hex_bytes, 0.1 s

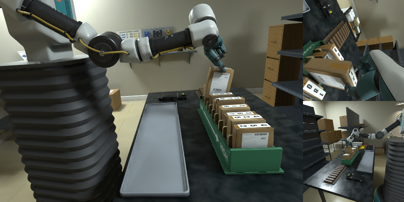R 257 130 738, 52 85 -2, 7 -2 100, 20, tips 15 23 124, 15 71 125, 7 45 63, -10 42 56, -22 42 51. Base. Camera 1093, -3 31 95, 100 9 0

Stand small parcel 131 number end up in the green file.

7FF7FF80B800800800F49800800800800800800800800800800800800800800800800800800
